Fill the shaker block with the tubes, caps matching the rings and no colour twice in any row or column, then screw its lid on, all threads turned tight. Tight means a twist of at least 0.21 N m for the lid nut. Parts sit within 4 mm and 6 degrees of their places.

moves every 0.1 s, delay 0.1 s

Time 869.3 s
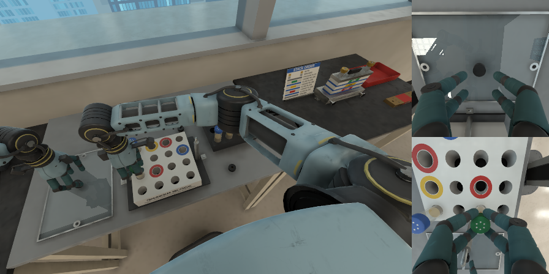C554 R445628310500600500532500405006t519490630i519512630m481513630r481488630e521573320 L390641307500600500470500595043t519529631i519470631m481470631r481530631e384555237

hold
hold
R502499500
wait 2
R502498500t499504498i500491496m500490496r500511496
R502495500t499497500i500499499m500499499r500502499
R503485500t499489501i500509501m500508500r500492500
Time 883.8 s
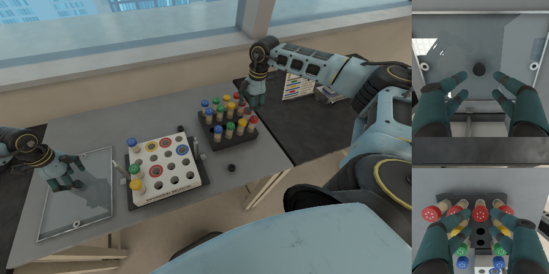C554 R548621374500600500532500405029t518478631i519523631m481523631r481477631e596559315 L389640307500600500470500595043t519529631i519470631m481470631r481530631e384554237

R501518500t500505500i500495500m500496500r500505500
R500512499t500505500i500495500m500496500r500505500
Rt500505500i500495500m500496500r500505500
Rt500505500i500495500m500496500r500505500
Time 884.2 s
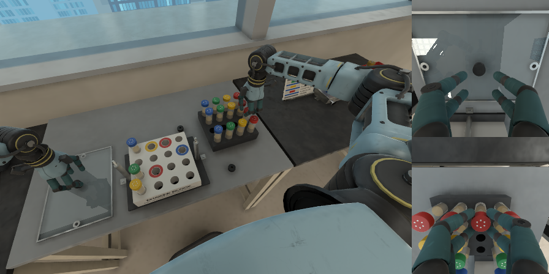C554 R548628375500600500532500405017t518484631i519517631m481518631r481483631e595561315 L389640307500600500470500595043t519529631i519470631m481470631r481530631e384554237

Rt500505500i500495500m500496500r500505500
Rt500501500i500498500m500496500r500505500
R500498499t500503499i500496499m500496499r500504499
R500489499t500507497i500488495m500489496r500511495
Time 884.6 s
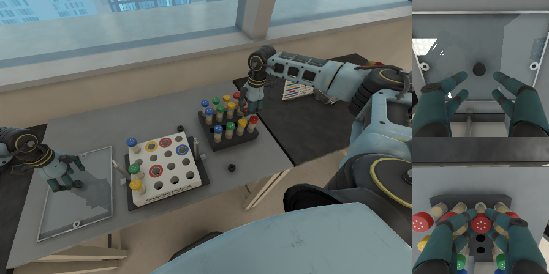C554 R548628375500600500532500405012t518487632i519515632m481516631r481486632e595561315 L389640307500600500470500595043t519529631i519470631m481470631r481530631e384554237

R500476498t500511495i500482492m500483493r500517492
R497460497t500508496i500486494m500486494r500513494
R491450494i500488495m500488495
R477450487t500507497i500487494m500486494r500514494
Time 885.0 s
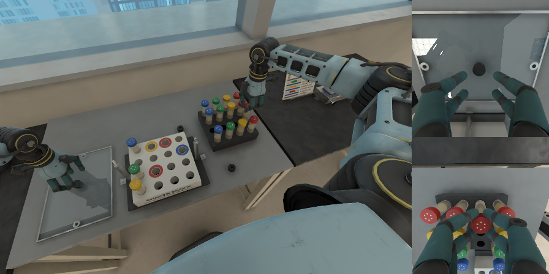C554 R547617374500600501532501405006t519490630i519512630m481514631r481487631e596558314 L389640307500600500470500595043t519529631i519470631m481470631r481530631e384554237

R461457479t500509496i500485493m500484493r500516492
R449464473t500510496i500483492m500483492r500518491
R443468471
R442471470e471490517
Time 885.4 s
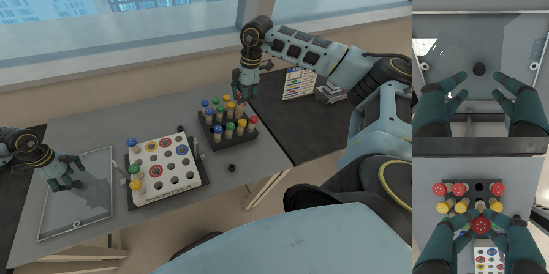C554 R535605368500600501532501405004t519491629i519512630m481514630r481488630e593556317 L389640307500600500470500595043t519529631i519470631m481470631r481530631e384554237

R441474469
R440481468
R439489467
R438499467
